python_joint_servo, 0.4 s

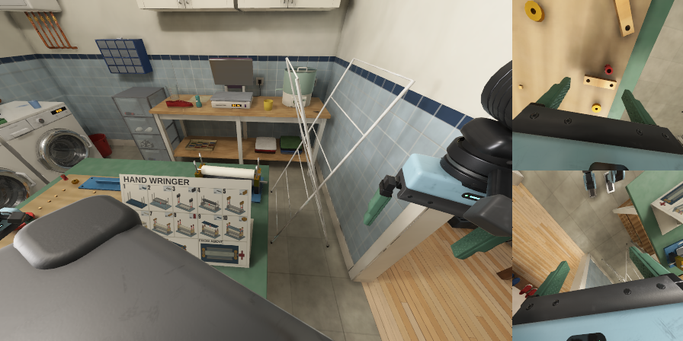R joints 101 29 -62 116 -76 115 -90, 346 -116 1193, 0 0 -100, 0 100 0, 110. L joints 113 122 -114 65 -91 76 -124, 5 807 913, -1 -1 -100, -93 -37 2, 94. Torso joints 505. Base. Head 27 40. Camera 105 39 1440, 68 35 -64, 45 -89 0
right.servo_j([1.770, 0.514, -1.089, 2.029, -1.325, 1.999, -1.568])
right.gripper.move(0.110)
left.servo_j([1.979, 2.137, -1.997, 1.134, -1.584, 1.325, -2.169])
left.gripper.move(0.094)
torso.move(0.505)
base.move(0.000, 0.000, 0.000)
head.move(0.471, 0.697)

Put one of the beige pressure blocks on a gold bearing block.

right.servo_j([1.769, 0.514, -1.089, 2.029, -1.326, 1.998, -1.569])
left.servo_j([2.112, 2.117, -2.197, 0.997, -1.565, 1.221, -2.255])
